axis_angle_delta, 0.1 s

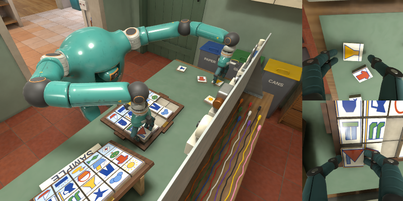R 569 -123 57, -2 9 -100, -15 98 9, 51, tips 0 -34 146, 12 34 147, -12 34 147. L 582 474 52, 0 -1 -100, 5 -100 1, 73, tips 0 46 146, 12 -44 147, -12 -44 147. Base. Camera 907 -423 657, -51 52 -68, 70 71 2

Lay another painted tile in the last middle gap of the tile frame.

right position: 0.0 0.0 0.0; gripper: 3.6; thumb: 0.0 0.8 -0.1; index: 0.0 -0.7 -0.1; middle: 0.0 -0.7 -0.1
left position: 0.0 0.2 -0.1; rotation: 0.68 -0.59 -0.44 0.3; gripper: 7.4; thumb: 0.0 0.0 0.0; index: 0.0 0.0 0.0; middle: 0.0 0.0 0.0
base: 0.0 0.0 0.0
